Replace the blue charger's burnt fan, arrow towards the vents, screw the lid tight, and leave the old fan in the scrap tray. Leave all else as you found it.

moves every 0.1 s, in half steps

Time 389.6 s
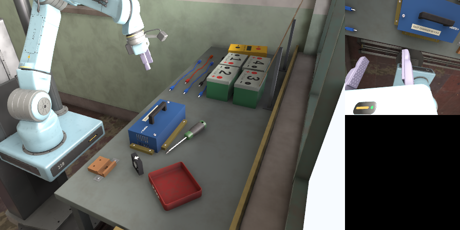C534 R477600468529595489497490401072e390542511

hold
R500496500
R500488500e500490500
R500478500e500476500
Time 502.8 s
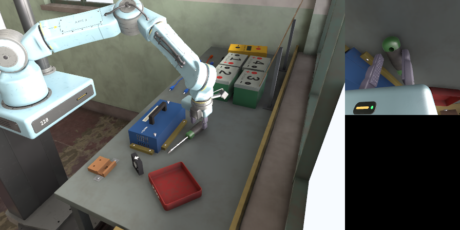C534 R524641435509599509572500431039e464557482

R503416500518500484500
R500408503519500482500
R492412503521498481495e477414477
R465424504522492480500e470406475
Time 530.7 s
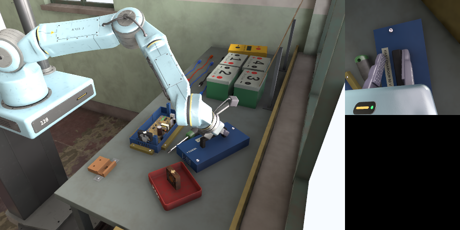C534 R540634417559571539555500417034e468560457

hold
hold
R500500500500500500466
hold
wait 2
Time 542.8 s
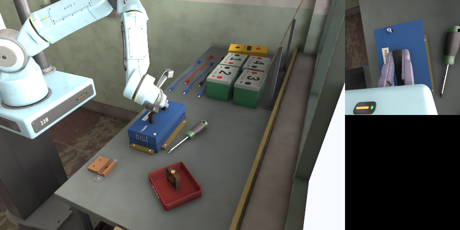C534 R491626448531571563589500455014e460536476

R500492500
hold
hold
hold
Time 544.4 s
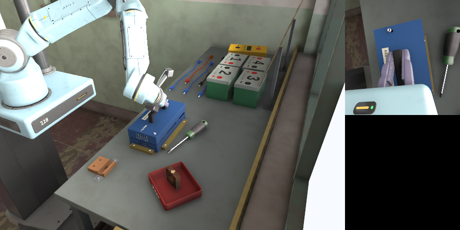C534 R491625448532571563589501455014e459534475

R499504498
hold
R500500497
R502500499
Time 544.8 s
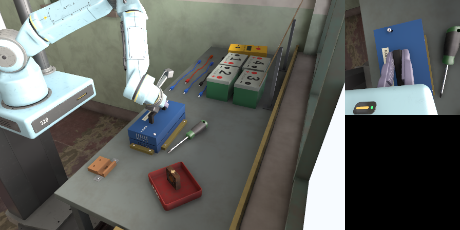C534 R491626448531571563589501455014e459535475

hold
R501500502
R500500503
hold
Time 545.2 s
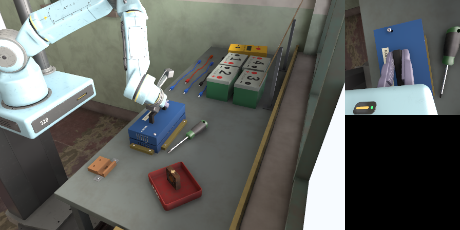C534 R491626448531571563589500455014e459535475

R497500500
hold
R499502498
hold
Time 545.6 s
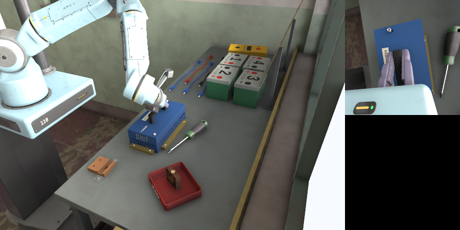C534 R491626448532571563589500455014e459535475

R500500500
hold
hold
R500496500
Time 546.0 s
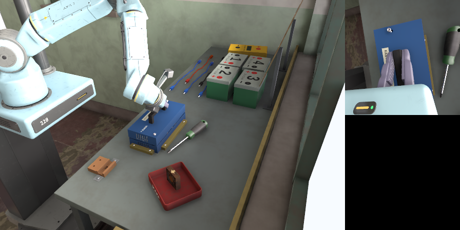C534 R491626448531571563589500455014e459535475

R500492500
hold
R500496500
hold
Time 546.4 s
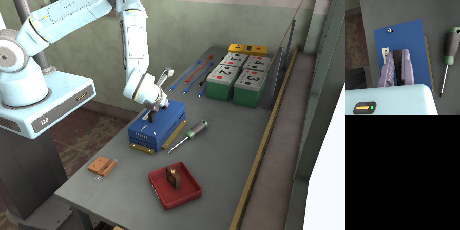C534 R491625448531571563589501455014e459534475

hold
hold
hold
hold
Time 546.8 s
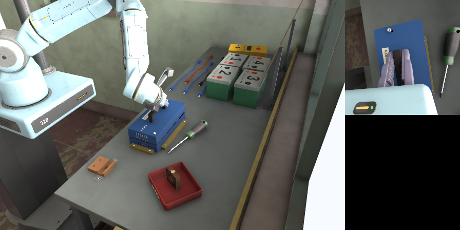C534 R491625448531571563589501455014e459534475

hold
hold
hold
hold
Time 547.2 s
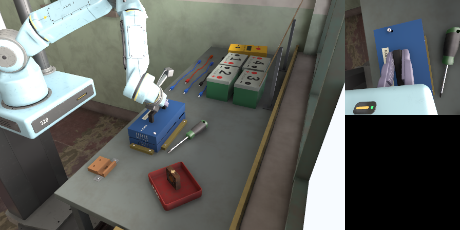C534 R491625448531571563589501455014e459534475

hold
hold
hold
hold
hold
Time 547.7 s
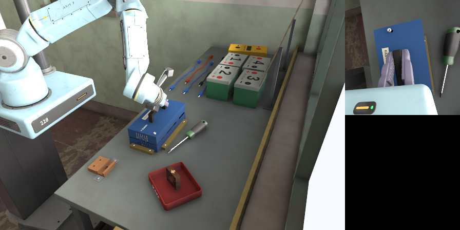C534 R491625448531571563589501455014e459534475

hold
hold
hold
hold
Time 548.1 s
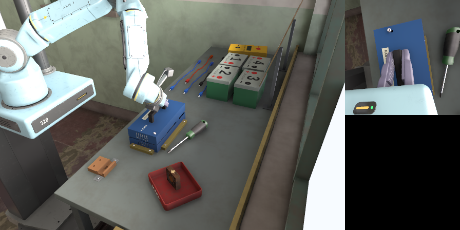C534 R491625448531571563589501455014e459534475

hold
hold
hold
hold
hold
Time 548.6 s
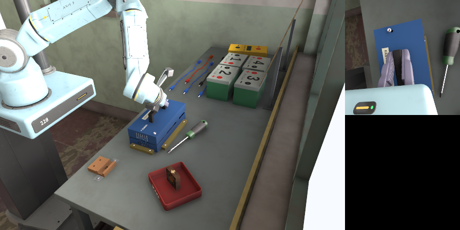C534 R491625448531571563589501455014e459534475

hold
hold
hold
hold
hold
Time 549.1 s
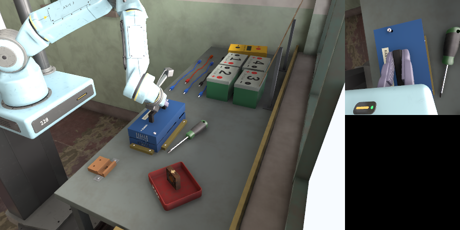C534 R491625448531571563589501455014e459534475

hold
hold
hold
hold
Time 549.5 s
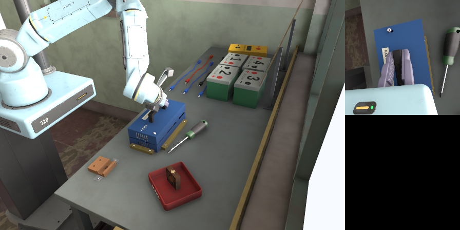C534 R491625448531571563589501455014e459534475

hold
hold
hold
hold
